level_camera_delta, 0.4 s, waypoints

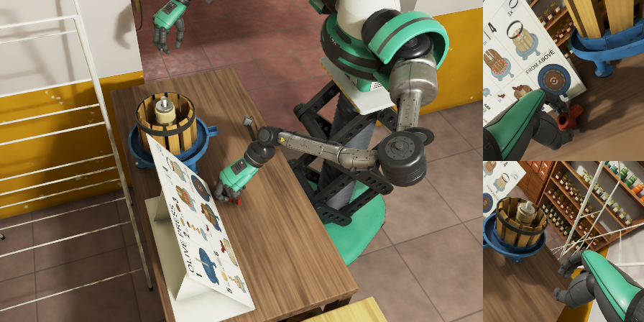R -196 785 1183, 0 100 -1, -77 0 -64, 26, tips 15 26 124, 24 67 125, 6 67 125, -10 40 66, -21 39 60. L -4 993 778, 0 100 0, 90 0 44, 30, tips 15 -23 124, 24 -68 126, 6 -69 125, -10 -41 58, -21 -40 53. Base. Camera 1018, 2 74 67, 100 -2 0

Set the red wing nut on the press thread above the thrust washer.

R500500500500500500499t500500500i500500500m500500499r500500499l500500500 L499422501500504500484t501483496i499509497m500507497r500500499l500499499 B500500500
